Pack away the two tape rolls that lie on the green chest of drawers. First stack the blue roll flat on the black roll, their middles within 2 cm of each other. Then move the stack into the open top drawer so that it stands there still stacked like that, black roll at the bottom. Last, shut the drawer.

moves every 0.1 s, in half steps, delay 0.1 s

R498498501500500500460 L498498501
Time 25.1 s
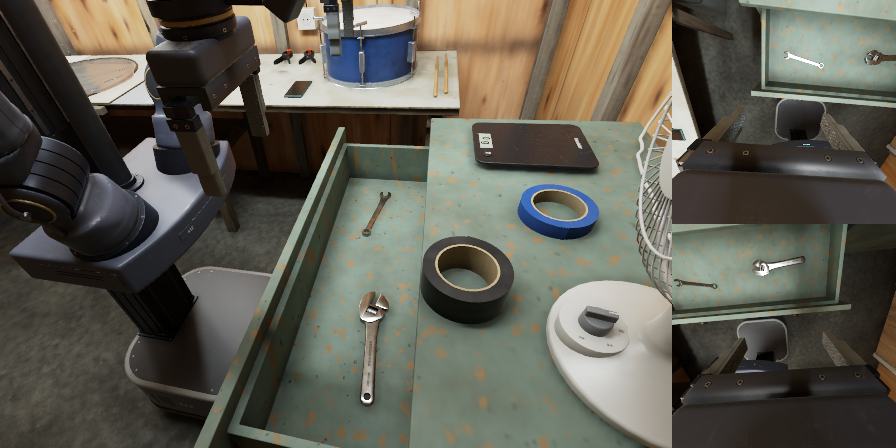C542 R469552337500600500478500402110e390494340 L499554442500600500478500402110e429495479

R512502504501498496460
R532508513501496489460
R558516521499494484500 L498500501
R580524531499490477460
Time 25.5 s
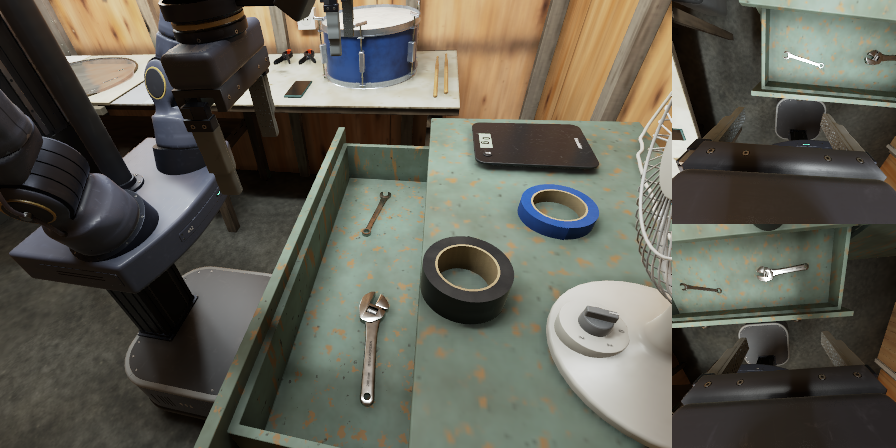C542 R473553338505600500480501402099e392494341 L499553442500600500478500402110e430495479

R596528536499488473460
R599526537501486470500
R600526536501486470500
R600526536501488470500
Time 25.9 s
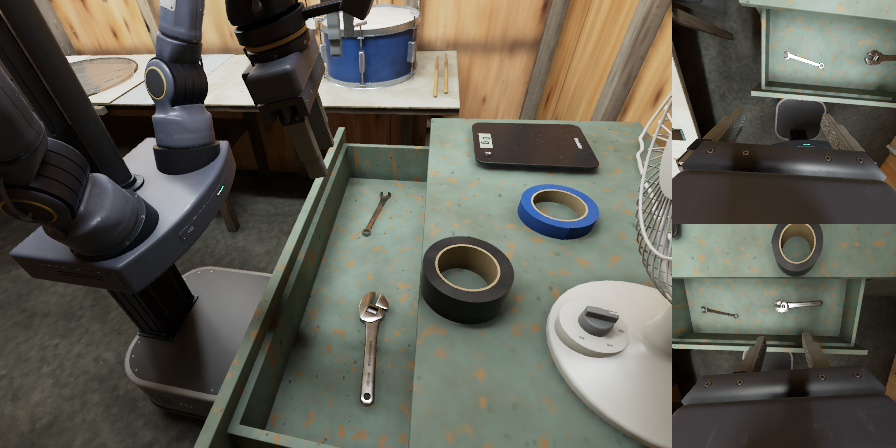C542 R494559346523597501490504401052e400496342 L499554442500600500478500402110e430495479

R599526537500488468500
R601526538500486468500
R599524537501486470500
R599524537501488470500
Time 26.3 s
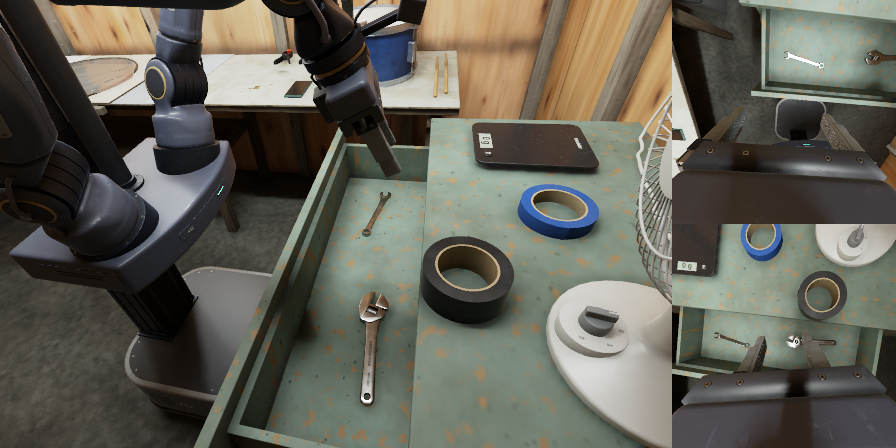C542 R515565353543590505500505400052e411500343 L499554442500600500478500402110e429495479

R601524538500488468500
R600524536500488468500
R598524535500488468500
R600524536500488468500
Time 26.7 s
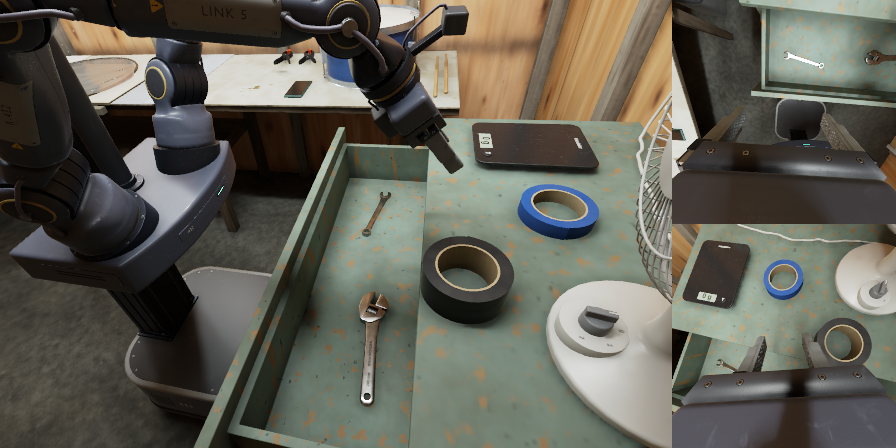C542 R537570361560579509510504401052e423506345 L499554442500600500478500402110e429495479

R597526538499486471500
R596530536500486468500
R590540531500490475500
R579548522501494483500
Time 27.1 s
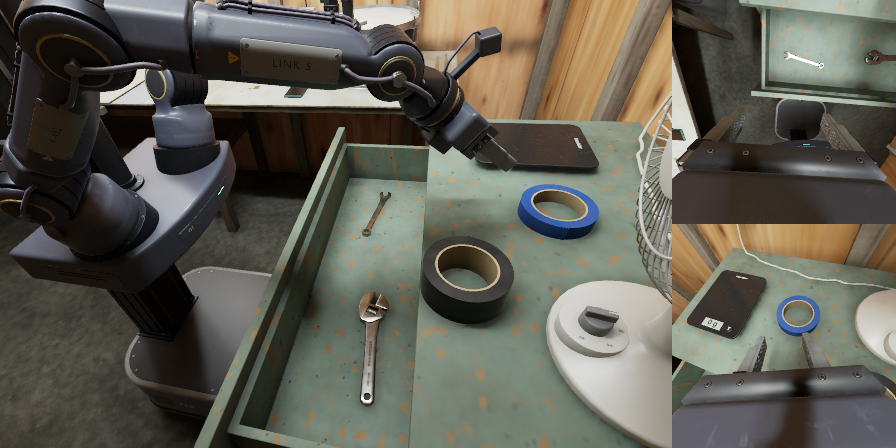C542 R557577369574565516520501402052e437518347 L499554442500600500478500402110e429495479

R561546518
R539538508
R519522506499500498500
R507508502
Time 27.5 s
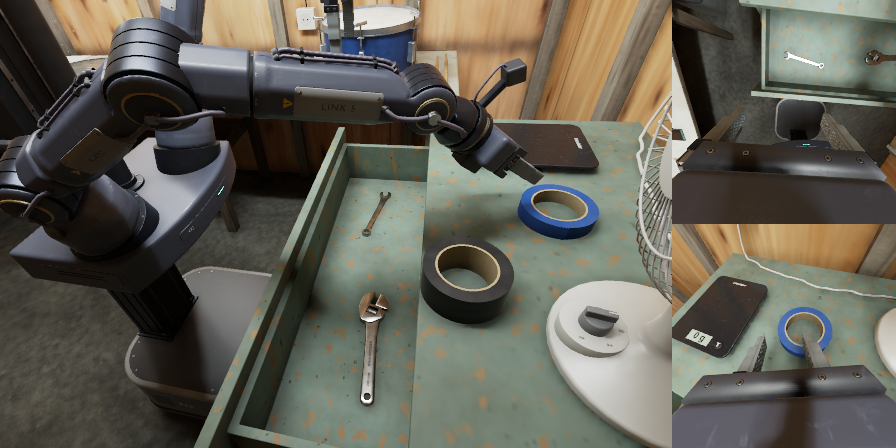C542 R569586372577562517522500402052e447532350 L499554442500600500478500402110e429495479

hold
R497500499
hold
hold
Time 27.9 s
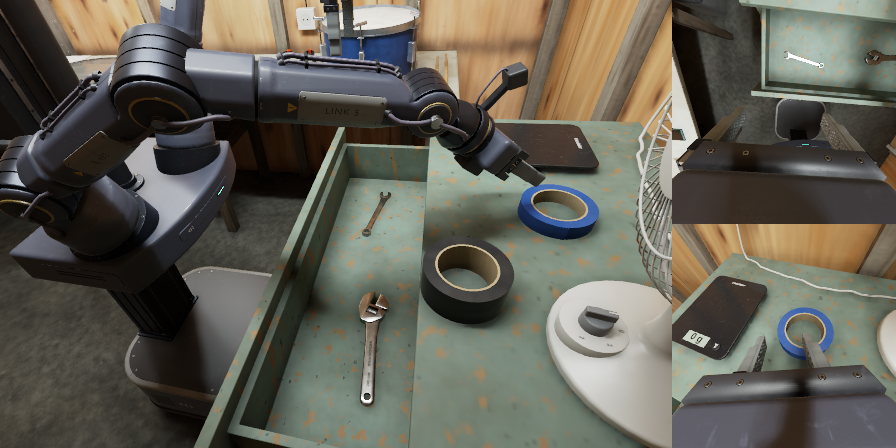C542 R569587372577562517522500402052e448533351 L499554442500600500478500402110e429495479

hold
R496496499
hold
R496496499
hold
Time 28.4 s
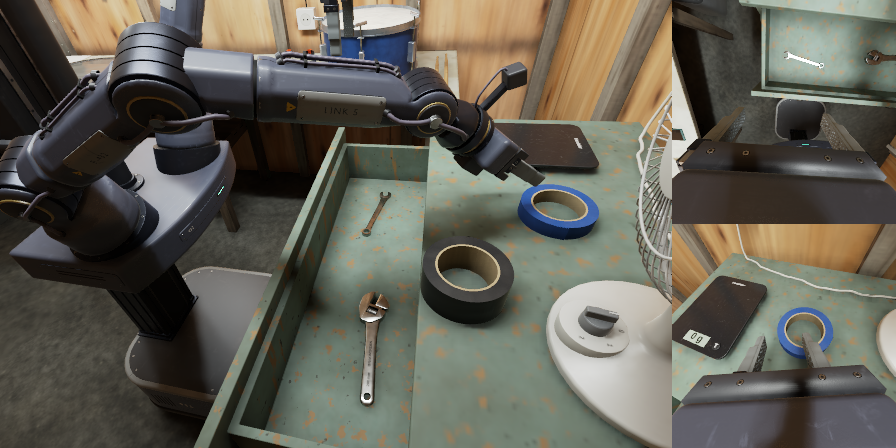C542 R569587372577562517522500402052e448533351 L499554442500600500478500402110e429495479

hold
R509510503
R523522507
R535538511
R540542512
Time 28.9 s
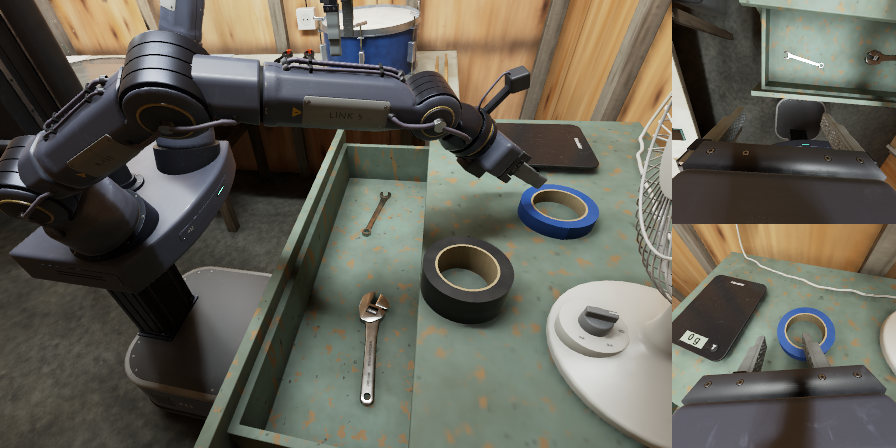C542 R571589373577562517522500402052e450536352 L499554442500600500478500402110e429495479

R533542510
R523538507
R516530503
R509526501
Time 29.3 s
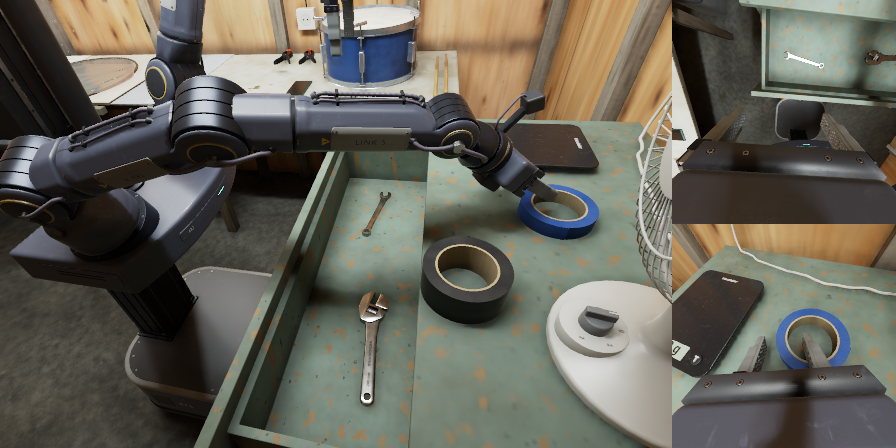C542 R579598375577562517522500402052e456550357 L499554442500600500478500402110e429495479

R503514501
hold
hold
R497496499500500500460
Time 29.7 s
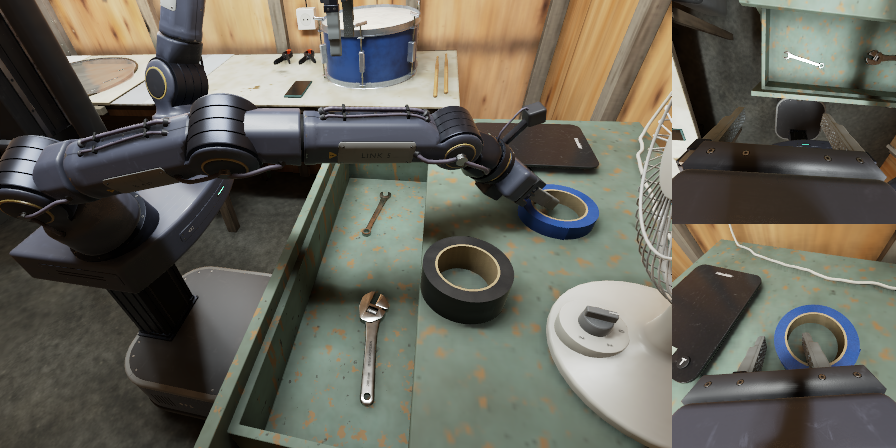C542 R581602375577562517522500402052e458555358 L499554442500600500478500402110e429495479

R497498499500500500460
R496498499500500500460
hold
R497498499500500500460
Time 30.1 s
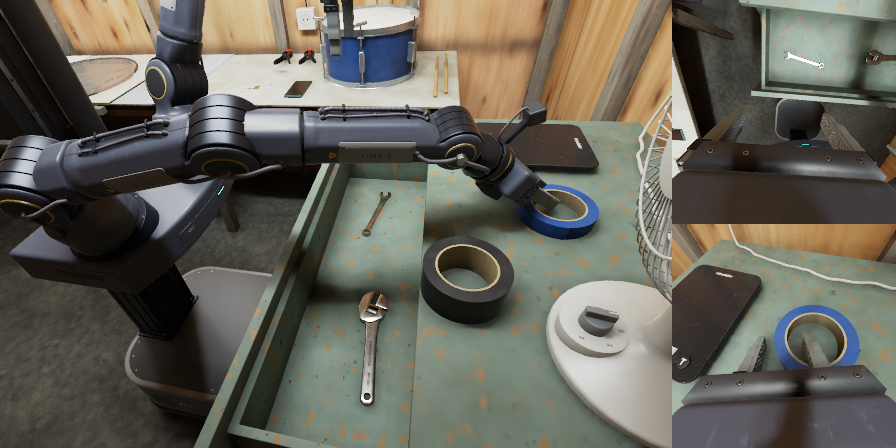C542 R581602375577562517522500402049e458555358 L499554442500600500478500402110e429495479

R498498501500500500465
R496500501
hold
R496496499
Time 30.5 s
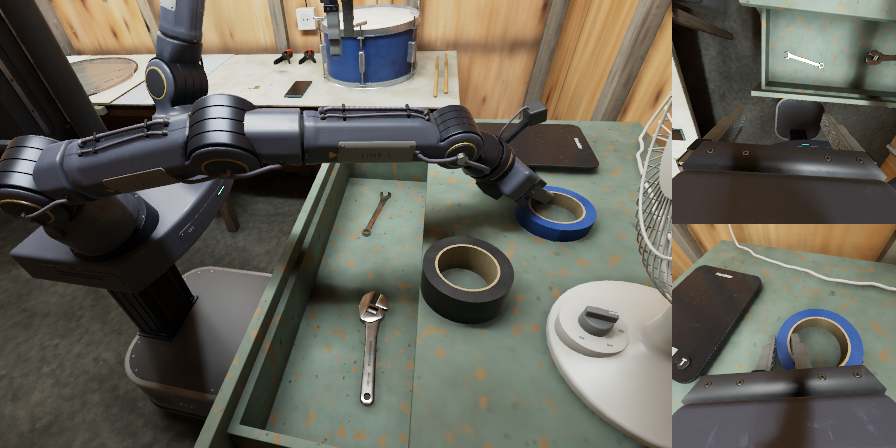C542 R581601375577562517521500402020e458555359 L499554442500600500478500402110e429495479

R487478498
R477454495
R461430485
R446422476
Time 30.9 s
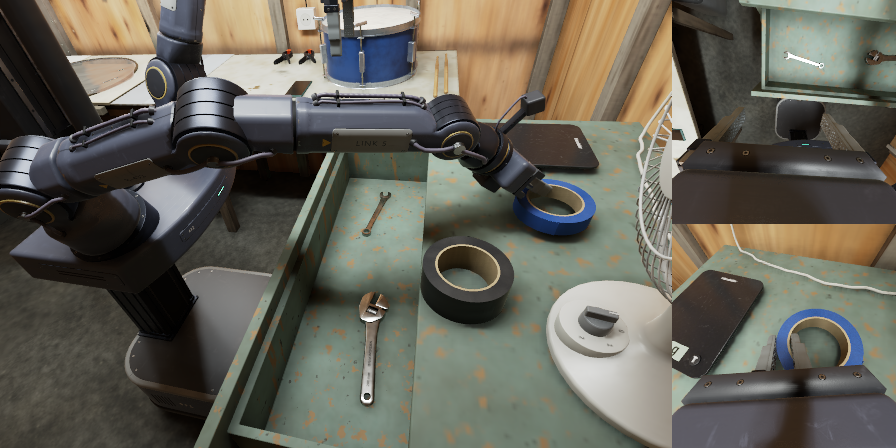C542 R578596374577562517521500402020e456549357 L499554442500600500478500402110e429495479

R430430460500498500500
R421450446500496500500
R416474437500494500500
R414490430500494500500
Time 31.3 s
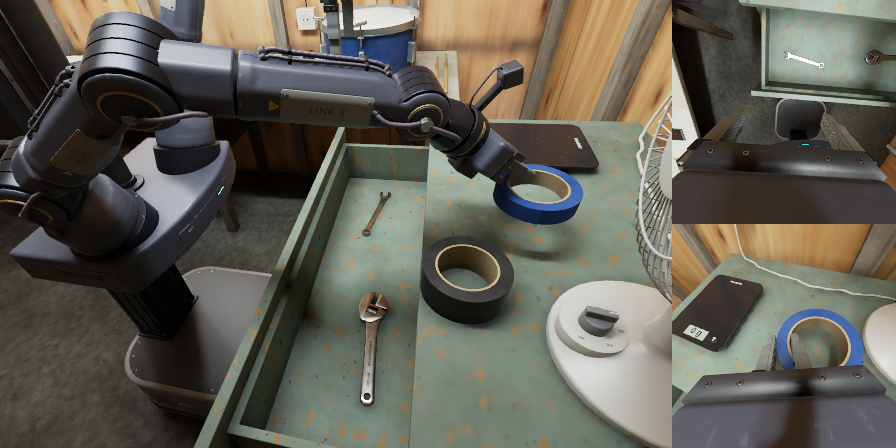C542 R563583365577561518523500403020e445529346 L499554442500600500478500402110e429495479

R415500429500494500500
R417504428500494500500
R420504430500494500500
R426502436500494500500
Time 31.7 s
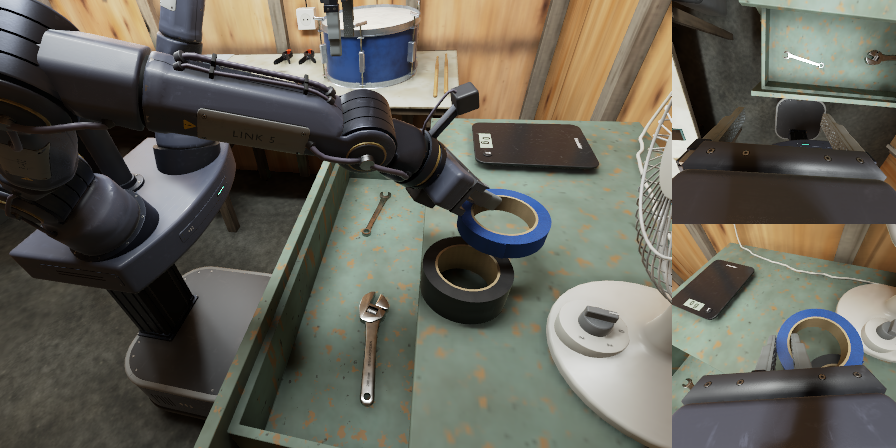C542 R545584350576561521527500404020e430520329 L499554442500600500478500402110e429495479

R442500452500494500500
R460500467
R480500484
hold
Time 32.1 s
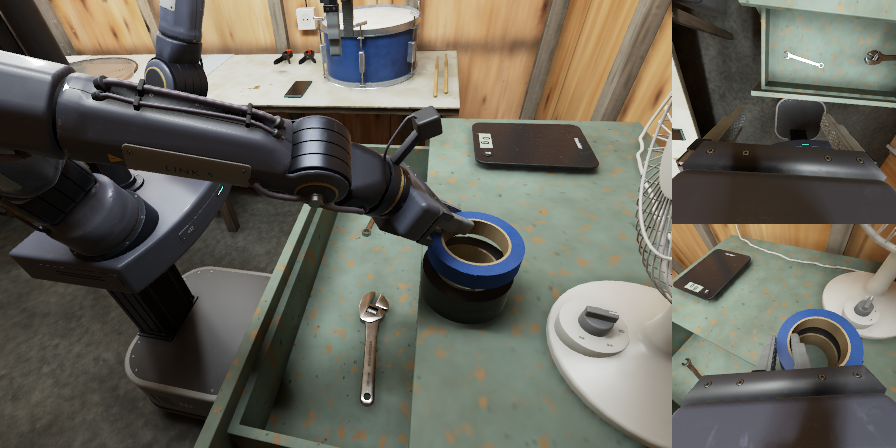C542 R535584341575561524530500405020e419519318 L498554442500600500478500402110e429495479

R498498501
hold
R498500501
R494510502
R491522503
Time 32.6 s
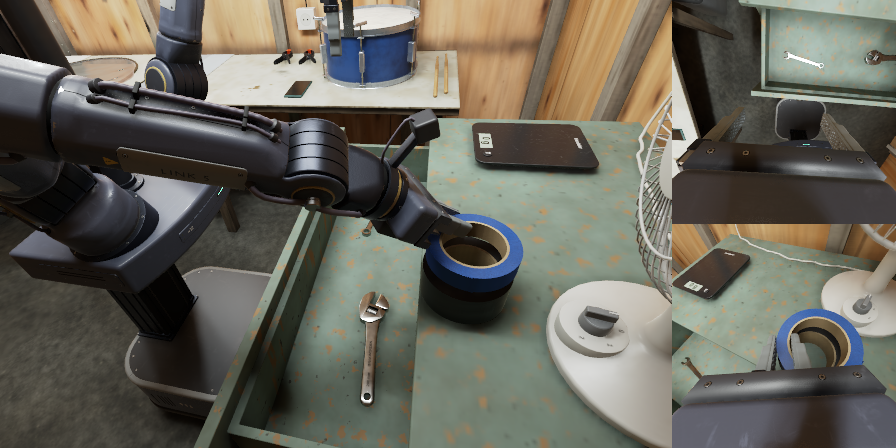C542 R534585341575561524530500404020e418519317 L499554442500600500478500402110e429495479

R491526503
R494522502500500500532
hold
R498502501
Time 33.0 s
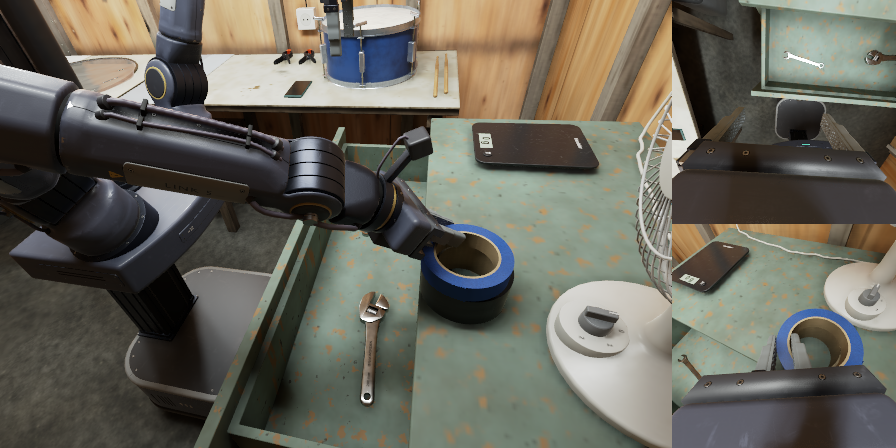C542 R533590341575561524530500405020e418521316 L499554442500600500478500402110e429495479

hold
hold
hold
hold
